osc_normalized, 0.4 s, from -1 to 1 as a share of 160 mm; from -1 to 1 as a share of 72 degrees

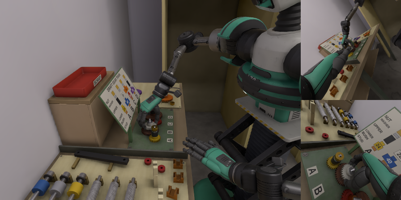R 453 -188 47, 1 0 -100, 95 30 1, 46, tips 15 16 125, 24 77 125, 6 77 126, -10 41 57, -22 41 52. L 320 109 52, 16 -44 -88, -31 83 -47, 29, tips 55 -104 74, 26 -141 100, 5 -153 102, -18 -145 97, -40 -122 85. Base. Camera 575 507 547, -16 -87 -47, -98 20 -3

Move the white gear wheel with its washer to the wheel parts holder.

[-0.012, -0.014, 0.258, 0.000, 0.000, -0.003, 0.34, 0.000, 0.000, 0.000, 0.000, 0.000, 0.000, 0.000, 0.000, 0.000, -0.002, 0.008, -0.004, 0.000, 0.000, 0.000, 0.000, 0.000, 0.000, 0.000, 0.000, 0.000, 0.41, 0.000, 0.000, 0.000, 0.000, 0.000, 0.000, 0.000, 0.000, 0.000, 0.000, 0.000, 0.000, 0.000, 0.000, 0.000, 0.000, 0.000, 0.000]
